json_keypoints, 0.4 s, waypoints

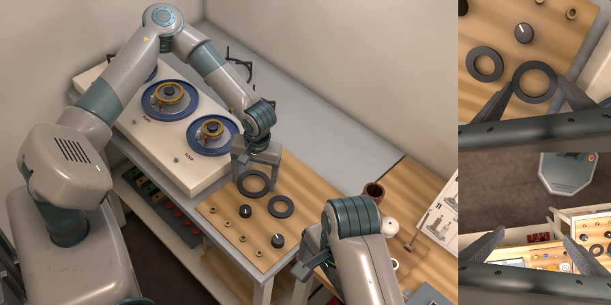R 432 -262 274, 0 0 -100, 0 100 0, 128. L 537 189 20, -1 0 -100, -72 69 0, 96. Base. Camera 108 -522 1135, 28 58 -77, 90 -44 0
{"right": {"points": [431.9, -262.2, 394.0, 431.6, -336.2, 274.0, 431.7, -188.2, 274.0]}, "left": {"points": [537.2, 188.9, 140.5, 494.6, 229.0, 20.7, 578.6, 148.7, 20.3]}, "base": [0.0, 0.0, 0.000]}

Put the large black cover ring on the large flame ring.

{"right": {"points": [432.0, -262.0, 394.0, 431.6, -336.0, 274.0, 431.6, -188.0, 274.1]}, "left": {"points": [537.6, 189.8, 181.9, 498.6, 226.6, 62.1, 575.5, 153.1, 61.8]}, "base": [-0.2, 0.0, 0.000]}
